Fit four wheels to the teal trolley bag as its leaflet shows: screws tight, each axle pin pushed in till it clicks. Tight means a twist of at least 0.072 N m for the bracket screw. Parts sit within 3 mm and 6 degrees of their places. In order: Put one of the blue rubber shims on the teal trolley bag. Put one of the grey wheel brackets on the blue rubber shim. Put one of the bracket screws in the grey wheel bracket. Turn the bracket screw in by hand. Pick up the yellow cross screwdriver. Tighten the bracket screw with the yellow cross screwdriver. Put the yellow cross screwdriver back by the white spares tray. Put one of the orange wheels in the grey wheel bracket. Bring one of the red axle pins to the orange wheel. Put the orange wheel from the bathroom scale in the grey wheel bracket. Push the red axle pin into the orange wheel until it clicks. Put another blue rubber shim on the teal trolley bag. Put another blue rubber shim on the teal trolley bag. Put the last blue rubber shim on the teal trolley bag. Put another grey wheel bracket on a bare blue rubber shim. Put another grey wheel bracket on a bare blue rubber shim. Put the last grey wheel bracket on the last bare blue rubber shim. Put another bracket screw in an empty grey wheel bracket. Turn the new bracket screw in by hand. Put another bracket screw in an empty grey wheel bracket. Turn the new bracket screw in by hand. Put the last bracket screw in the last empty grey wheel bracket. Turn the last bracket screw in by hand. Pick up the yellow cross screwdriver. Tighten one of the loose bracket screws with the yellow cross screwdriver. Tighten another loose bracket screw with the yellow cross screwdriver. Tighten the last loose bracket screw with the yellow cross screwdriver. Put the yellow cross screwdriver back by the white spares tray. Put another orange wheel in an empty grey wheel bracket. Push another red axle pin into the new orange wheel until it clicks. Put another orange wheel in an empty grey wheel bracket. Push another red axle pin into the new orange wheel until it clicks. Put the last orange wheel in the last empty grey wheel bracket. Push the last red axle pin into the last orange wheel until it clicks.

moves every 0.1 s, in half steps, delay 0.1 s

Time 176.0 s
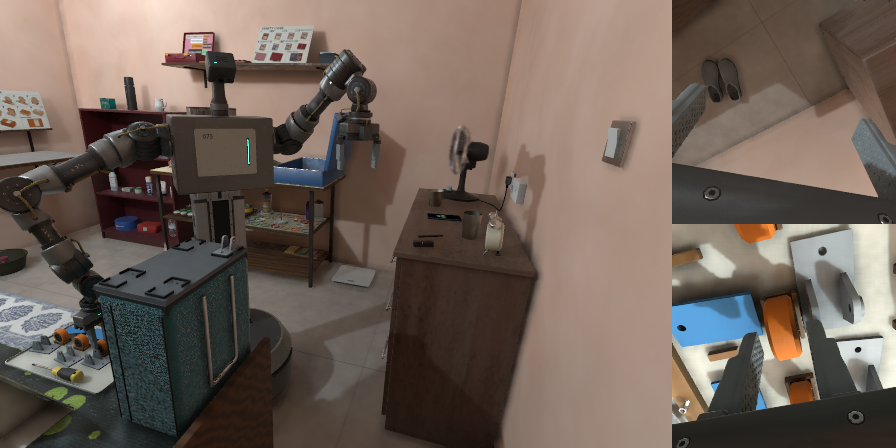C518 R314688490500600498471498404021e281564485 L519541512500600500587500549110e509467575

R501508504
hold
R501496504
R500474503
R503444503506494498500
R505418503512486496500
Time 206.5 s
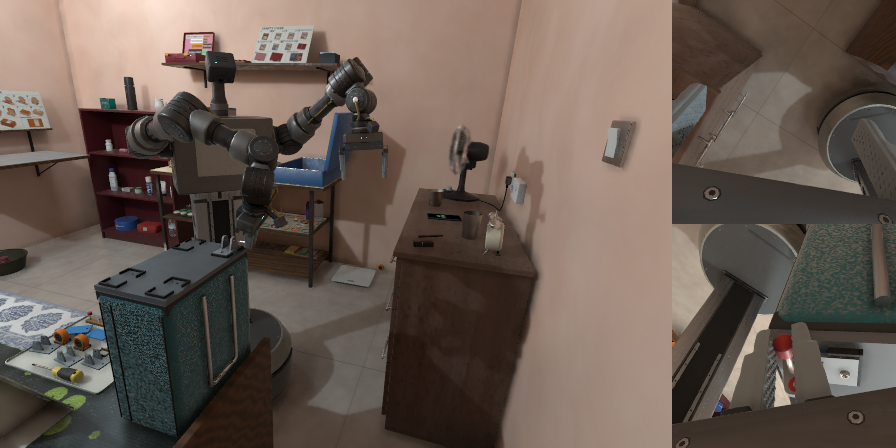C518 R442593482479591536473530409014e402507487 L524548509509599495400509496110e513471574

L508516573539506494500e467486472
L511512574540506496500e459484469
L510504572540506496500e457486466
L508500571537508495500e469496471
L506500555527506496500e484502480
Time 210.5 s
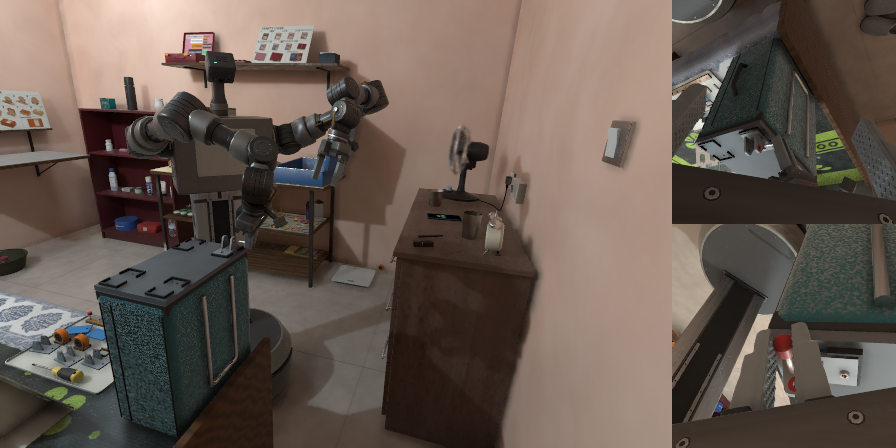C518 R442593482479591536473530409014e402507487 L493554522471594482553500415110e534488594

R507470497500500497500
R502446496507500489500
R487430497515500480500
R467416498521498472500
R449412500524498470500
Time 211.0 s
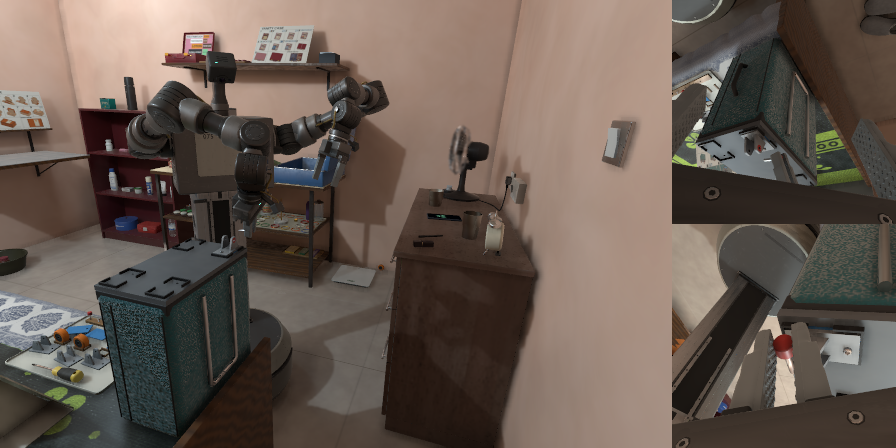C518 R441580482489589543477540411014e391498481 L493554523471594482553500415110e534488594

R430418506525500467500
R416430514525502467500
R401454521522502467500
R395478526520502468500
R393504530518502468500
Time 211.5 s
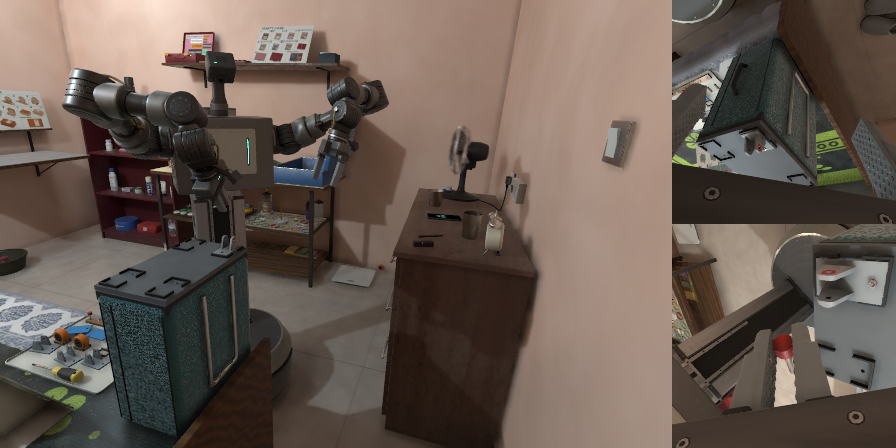C518 R420565485514580559491560421014e348499464 L493554522471594482553500415110e534488594

R396520533516504469500
R400536535514506470500
R403548535512506470500
R410556535509506470500
R414564534507506471500
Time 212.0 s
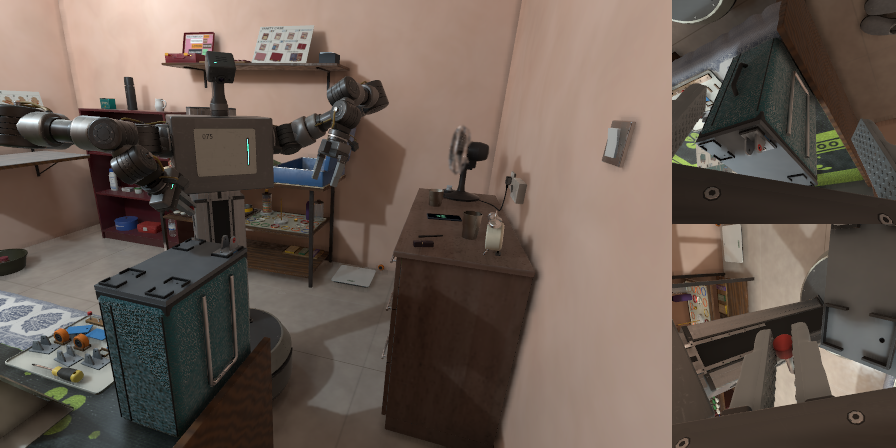C518 R395575494536566565506568427014e306519464 L492554522471594482553500415110e534488594

R418570533506506472500
R423574532504506473500
R426578532500508474500
R429580530498510476500
R433584529497510477500
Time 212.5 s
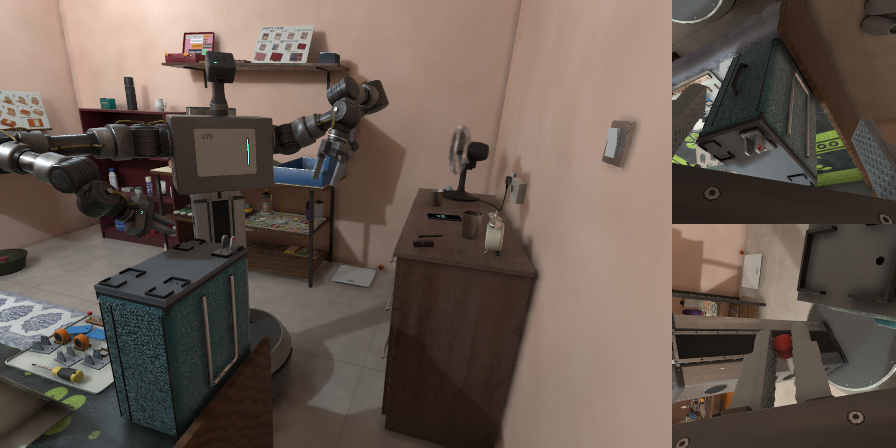C518 R376593502554555564517567428014e280533478 L492554522471594482553500415110e534488594

R435588527495508475500
R438592525492508478500
R442594524491510479500e462518542
R446596523488510479500
R446600523486510480500
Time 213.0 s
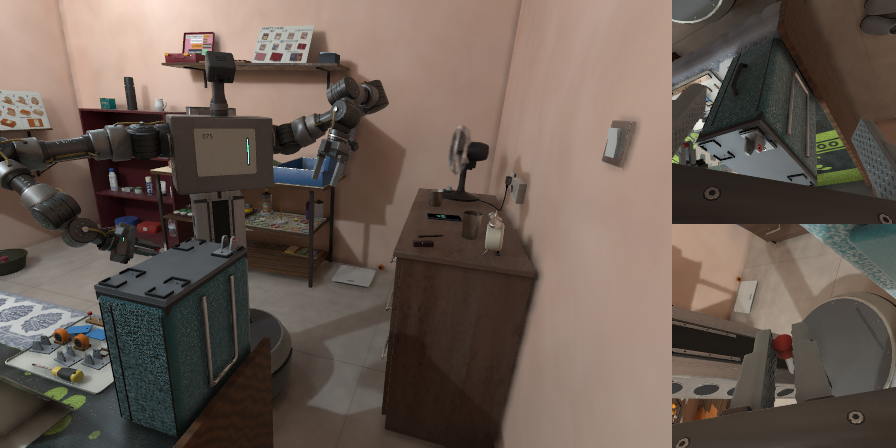C518 R361616508569546556524558422014e268540490 L492554522471594482553500415110e534488594

R450602520485510481500
R453600518482510481500
R457602517480508482500
R460604514480508482500
R464608513478508482500
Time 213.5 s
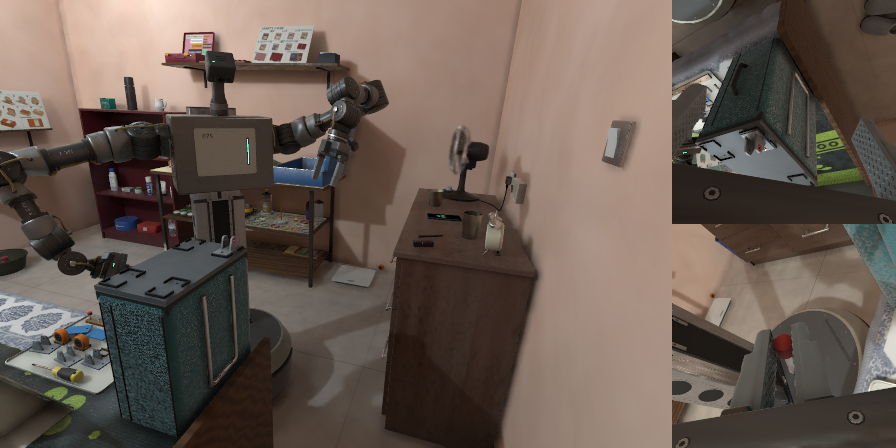C518 R350642512580540544527542413014e269551492 L492554522471594482553500415110e534488594

R469608512475510485500
R473612511472510484500
R478610508472508484500
R484612505470506486500
R488606502471506487500
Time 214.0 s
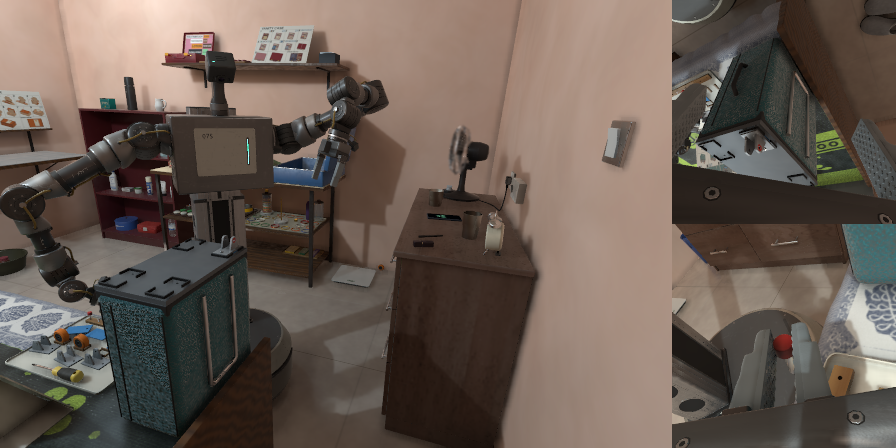C518 R343673515589537528525513404014e276576498 L492554522471594482553500415110e534488594

R496592501474506490500
R500572500478506492500
R503542497486504496500
hold
hold
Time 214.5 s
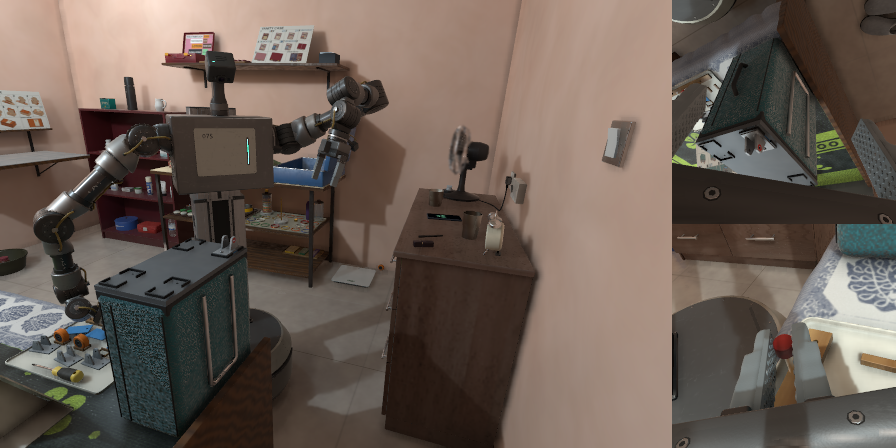C518 R342685515591535521523500403014e282593509 L492554522471594482553500415110e534488594

hold
hold
hold
R500508500
R500514500500500503500
R500516500
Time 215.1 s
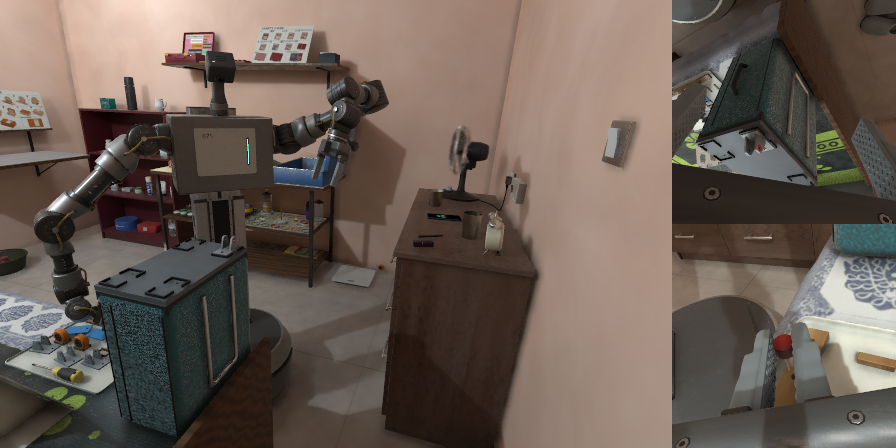C518 R342687515591536521523500403014e283594510 L492554522471594482553500415110e534488594

R500514500
R500514500
R500512500
R500508500
hold
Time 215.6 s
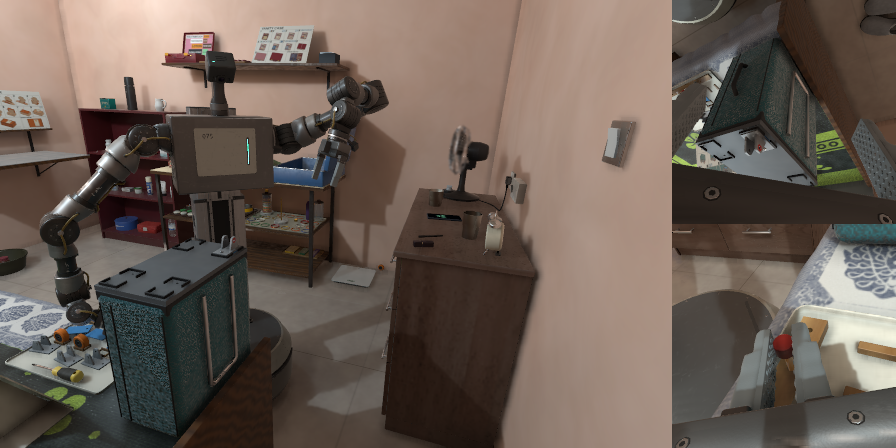C518 R342690515591536521523500403014e284596512 L492554522471594482553500415110e534488594

hold
hold
R500500500500500500516 L513540516502500499500e510516510
R500496500 L525580531502500496500e522538518
R500474500 L533602540502500496500e528552521
R503448497501500502500 L534600542502500496500e526552523
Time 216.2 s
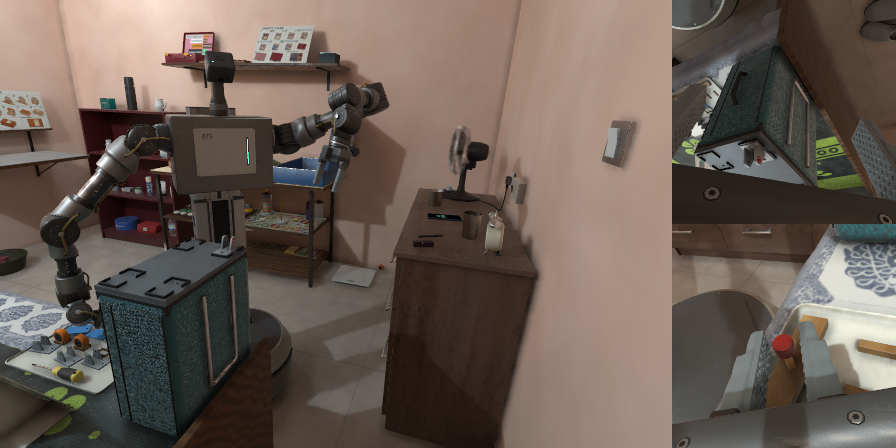C518 R342688515591536521523500403030e283595510 L496567527473595483553500415110e538494597

R510430487508500509500 L532600546503500495500e525552524
R518422475516500520500 L532598549503500495500e522554524
R525410467520498528500 L532596552503500495500e520550528
R529402466522496531500 L533592553503500495500
R531396465521494532500 L533590556503500495500
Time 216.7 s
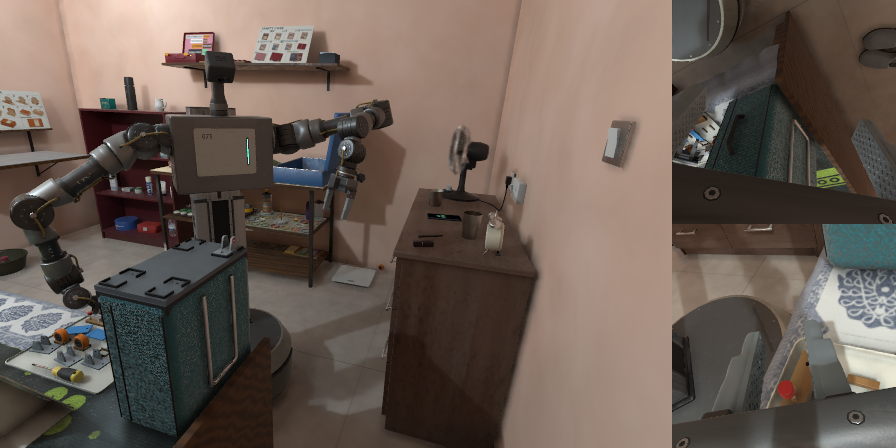C518 R347668509583549527522516404030e276569492 L505592539477596486552500415110e543507603

R529394463518492532500 L531588560504500492500
R529394463514490530500 L530588566504500492500
R529394463513490528500 L531584567505500493500
R531394462510490528500 L531582573505500493500e511558555
R531396462507490528500 L532578574504500492500
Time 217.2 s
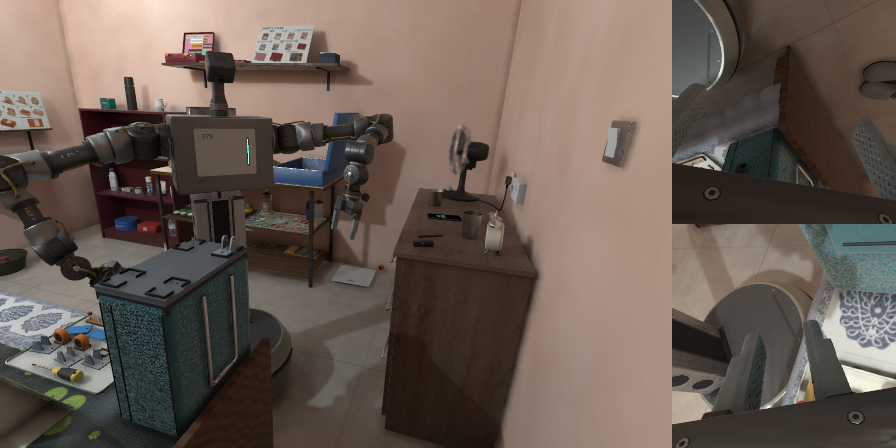C518 R354642500567564538522533408030e271546488 L512613555483598490552500415110e547520614

R531396462503488529500 L529574580504500492500
R529394463500488528500 L530568581505498493500e499548565
R528394462499488527500 L528562585505500493500
R530394460496488527500 L528558591504500492500
R531394462492488525500e552444456 L524552594504500492500e487530583
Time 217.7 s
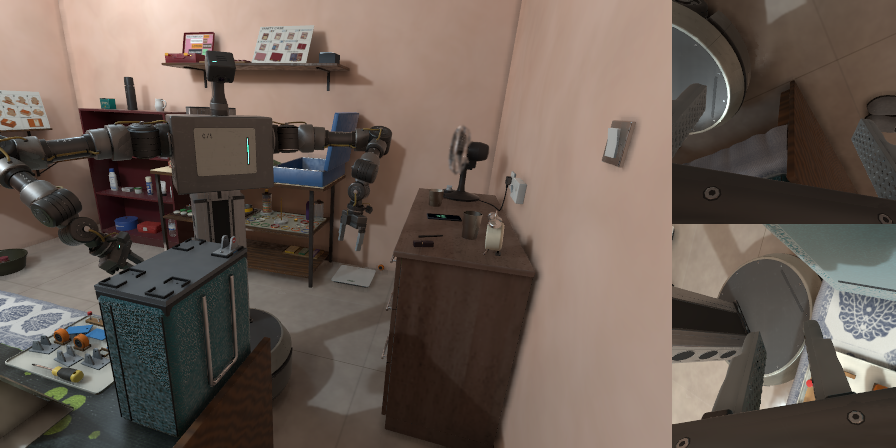C518 R361615491546578543522537410030e276535482 L520631576489599493552500415110e546532631

R534392462487488526500e561434451 L525548598504500492500
R532392464485490525500 L525540601505500493500
R531390465482490525500 L523534605505500493500
R531390465479490525500 L520528607505498493500
R532390469478492523500e578400475 L520522607504500492500
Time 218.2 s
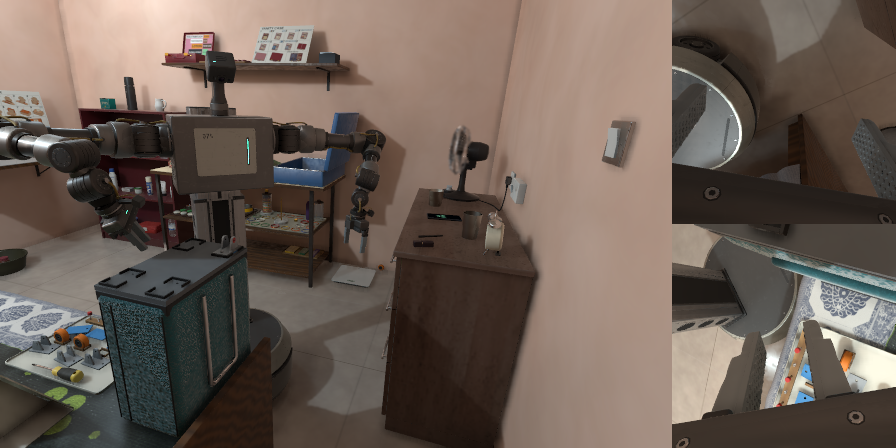C518 R369588481525591534523528407030e291517472 L526641602495600497552500415110e540535653

R533388474475492523500e581372491 L519514609504500492500
R530386483471494524500e581352511 L516508605504500492500
R525394505466496522500e575348532 L510502569e469486551
R519408523468496521500e565364545 L504500527502500499500e490490516
R513430528473498517500e554394544
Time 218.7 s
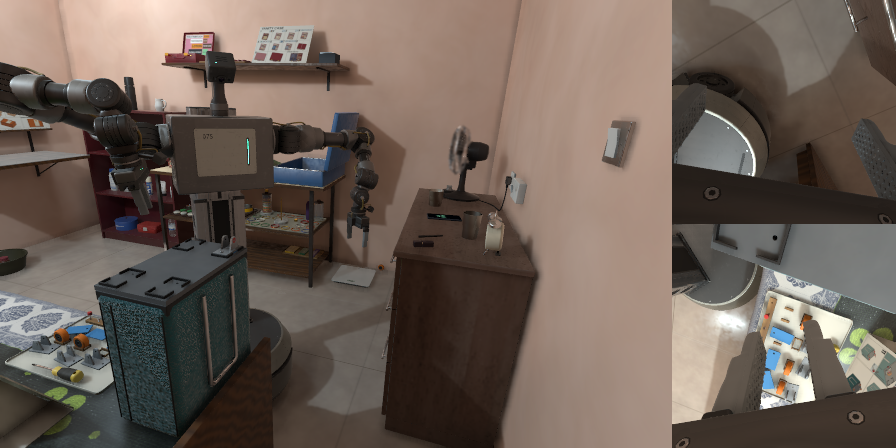C518 R375562480506599509524508403030e309483476 L529643622500600499552500415110e531533669

R509454526480498511500e539426538
R504474517489500506500
R499490508497500503500
R498500501500500500500
hold
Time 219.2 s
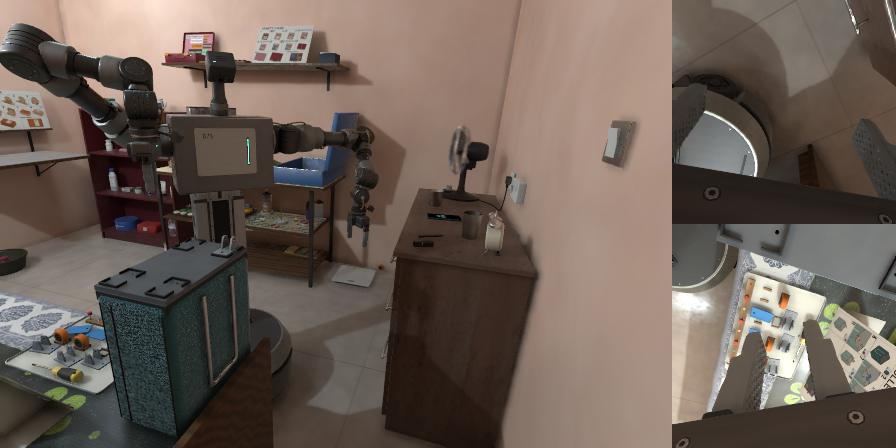C518 R376555484500600500524500403030e315473481 L529643622499600500552500415110e531533669

hold
B500500502
B500500508
B500500517
B500500526
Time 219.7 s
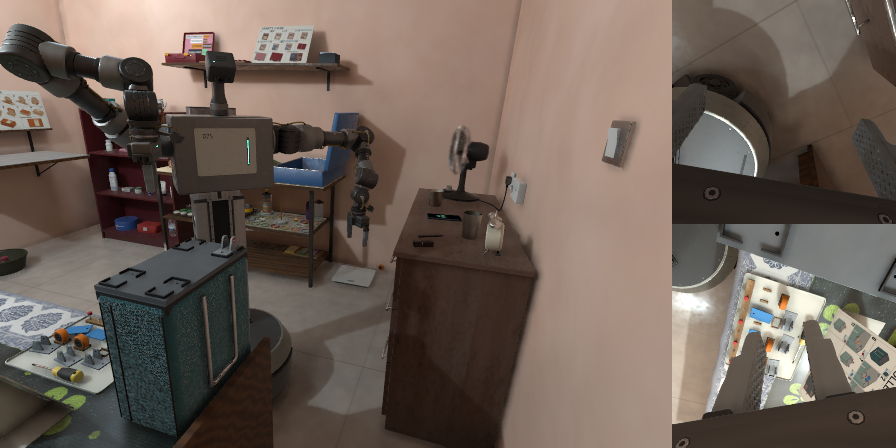C518 R378556484500600500525500403030e317473479 L529643624500600500554500416110e530533672

B500500535
R503498500 L500502503 B500500543
B500500551
L500500503 B500500558
B500500563
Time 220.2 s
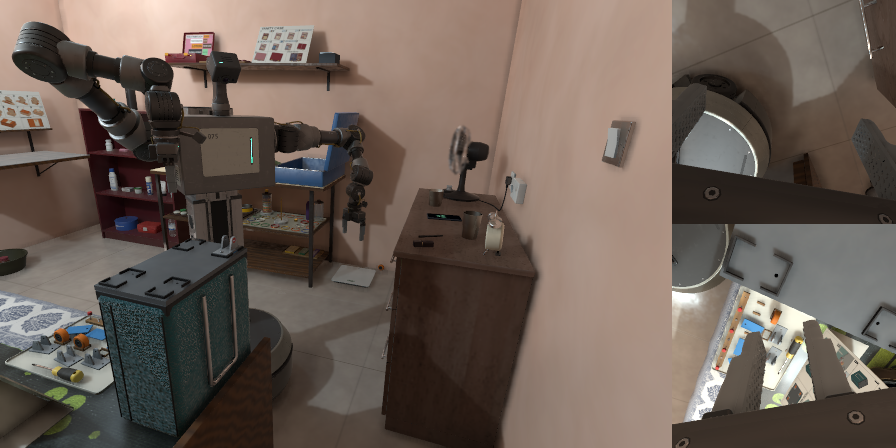C518 R396555484500600500540500408030e338473470 L523643645500600500566500425110e516533694

B500500570
R501500502 L498500501 B500500574
B500500578
B500500582
B500500584
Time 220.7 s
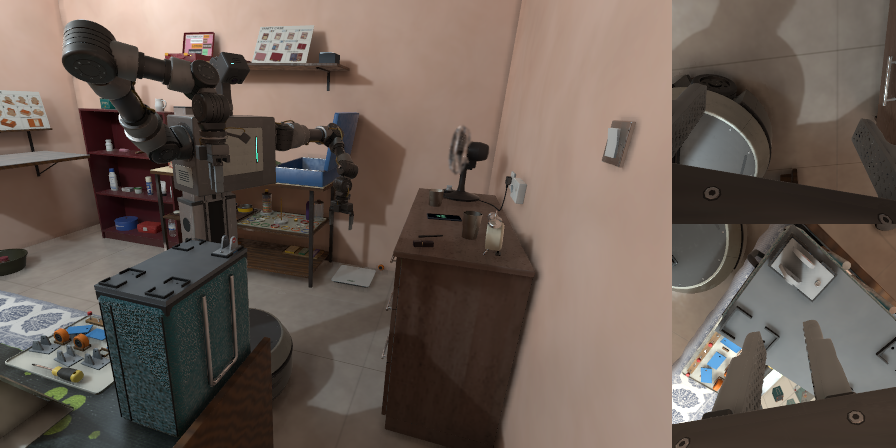C518 R426555490500600500563500422030e376473461 L506643680500600500583500445110e485533726

B500500584
B500500584
B500500584
B500500582
B500500580
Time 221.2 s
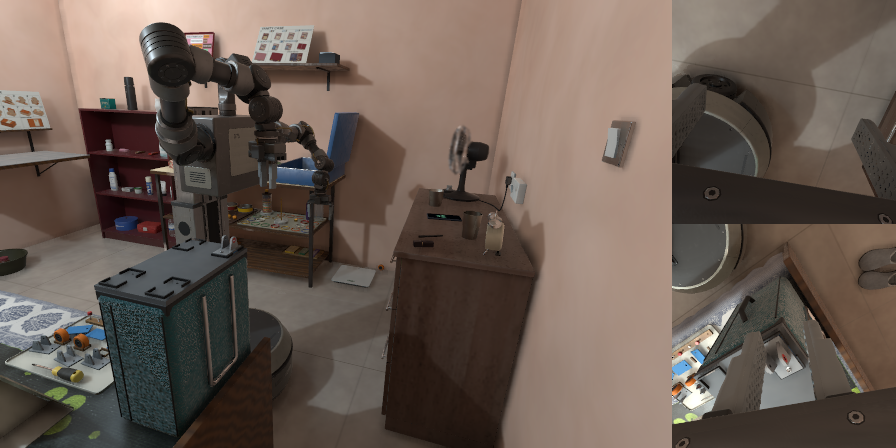C518 R458555508500600500583500445030e418473465 L476643713500600500596500473110e442533750

B500500577
B500500572
B500500565
B500500559
B500500553
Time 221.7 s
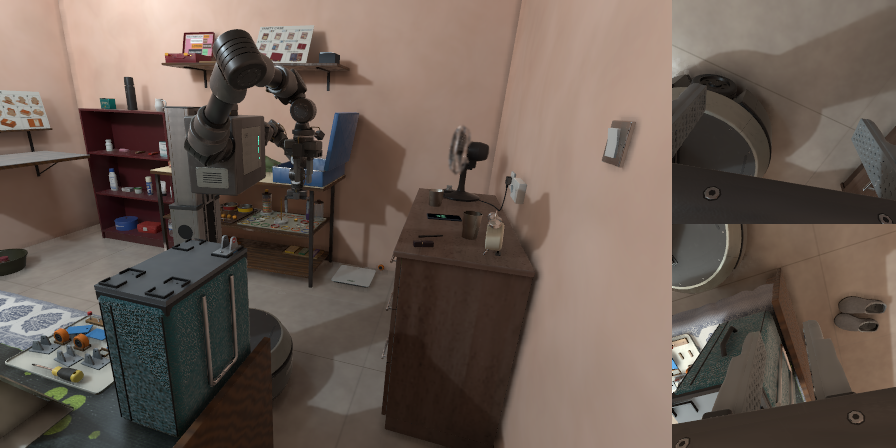C518 R481555532500600500596500471030e452473477 L441643733500600499600500501110e402533759

R499500498 B500500544
L502500499 B500500536
B500500528
R500500497 L502498499 B500500520
B500500511
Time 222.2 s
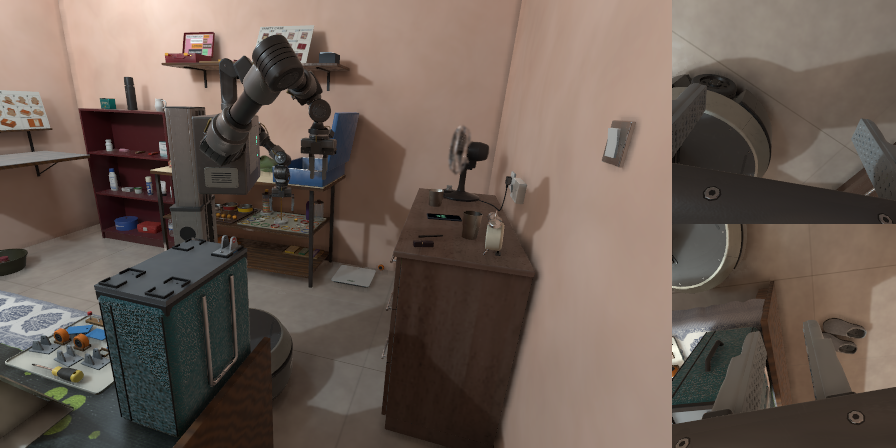C518 R489555544500600500599500483030e467473486 L424643739500600499599500514110e382533760

R499500496 L502498499 B502500505
B507500505
L503500500 B514500511
R504502502 B522500518
B529501525
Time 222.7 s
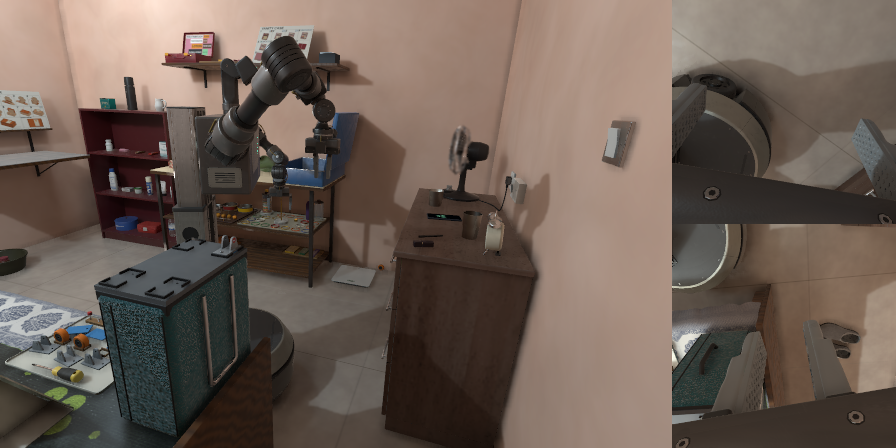C518 R494555546500600500599500486030e476473489 L424642740500600500599500516110e382533760

L501502502 B536501531
B543501536
R501500502 B550502541
B555502547
B560503550
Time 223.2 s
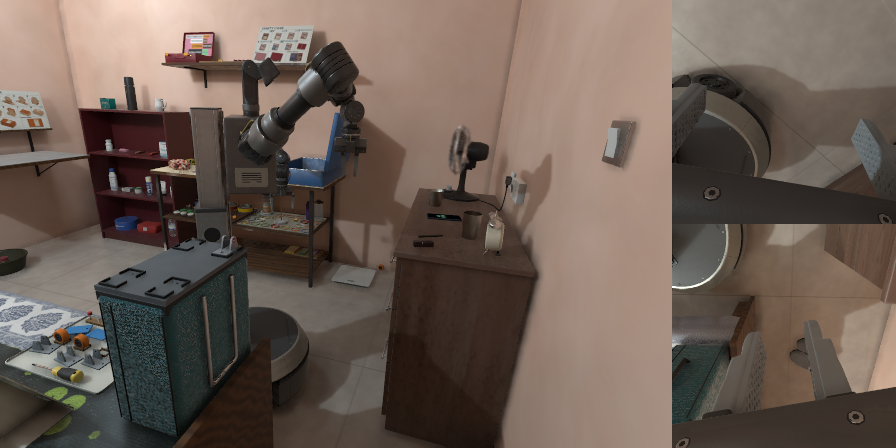C518 R525555567500600500600500501030e514473507 L427643748500600500595500531110e382533761

L500502500 B564503553
B567503556
R500500503 B571504558
B572504561
L498500501 B574504562
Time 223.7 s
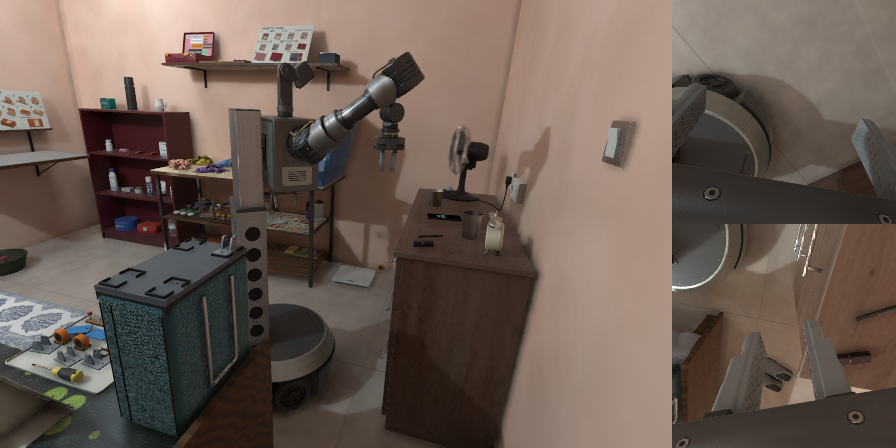C518 R560556600500600500598500519030e566473543 L430643759500600500588500548110e384533764

B573504560
B575504563
B572504560
B572504560
R501500502 B566504556
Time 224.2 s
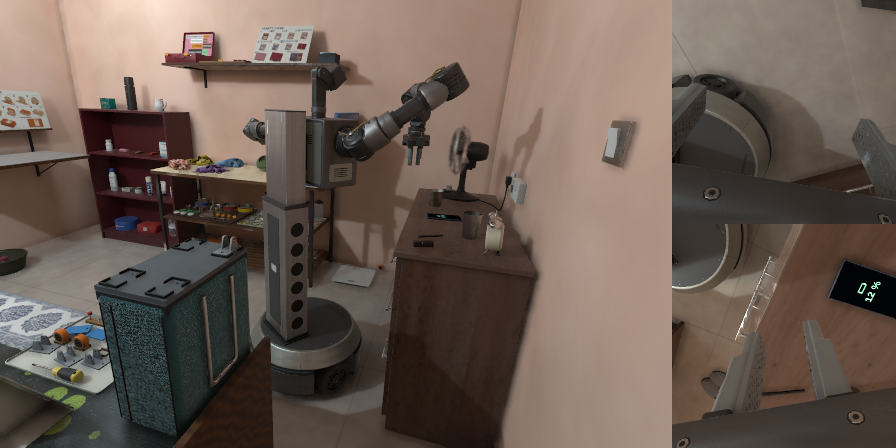C518 R594556648500600500591500541030e612473592 L431643773500600500575500567110e385533767

B565504553
B559503548
B555503544
B549503540
L500500500 B542502534
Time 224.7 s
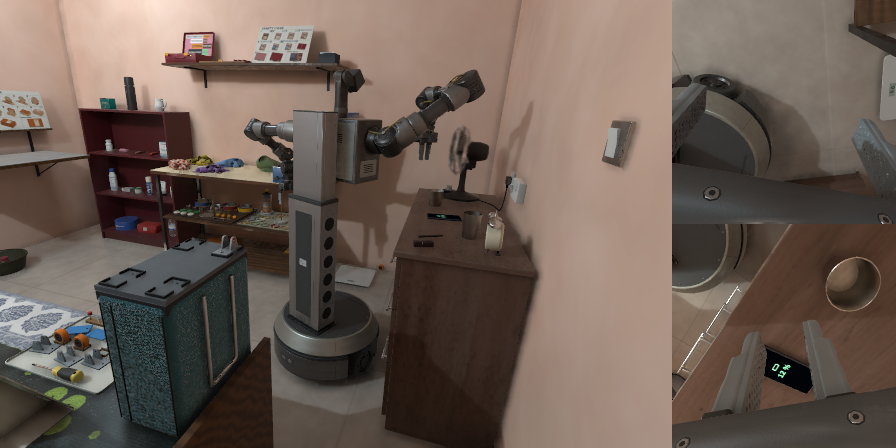C518 R614556696500600500581500559030e640473639 L429643785500600499559500580110e385533769

R497498497 B536502528
B529501523
B522501517
R499500496 L502498499 B514501511
B506501506
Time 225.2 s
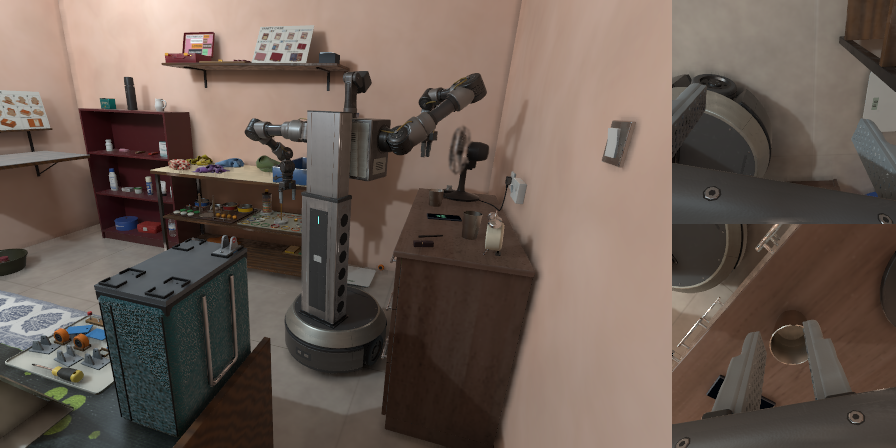C518 R619556715500600500576500564030e649473661 L428643790500600499553500585110e385533772

hold
B501501503
L500500500 B502501505
B503501505
B504501504
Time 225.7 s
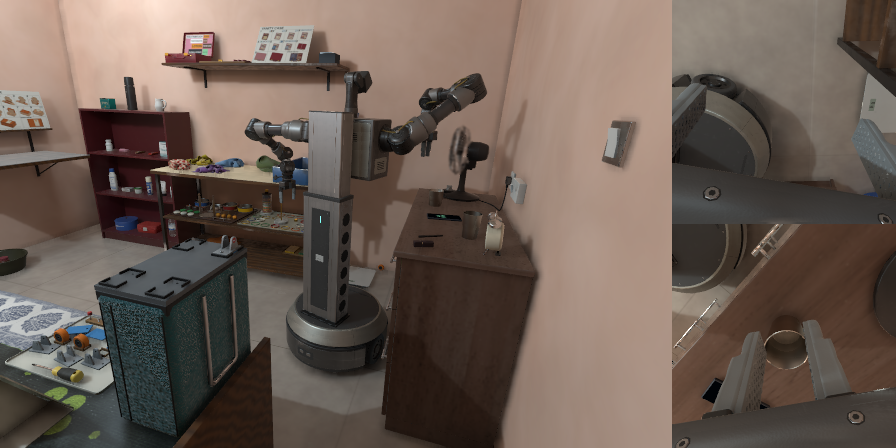C518 R620555716500600500576500565030e650473663 L428643791500600500552500585110e385533772

B505501504
B506501505
B506501505
B507501505
B508501505
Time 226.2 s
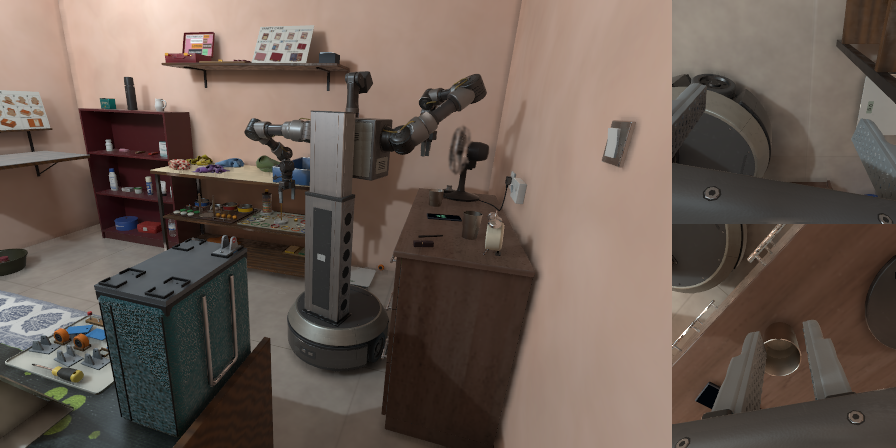C518 R620556722500600500574500567030e652473669 L427643792500600500551500586110e385533772

B509501506
B509501506
B510501507
B510501508
B510501507
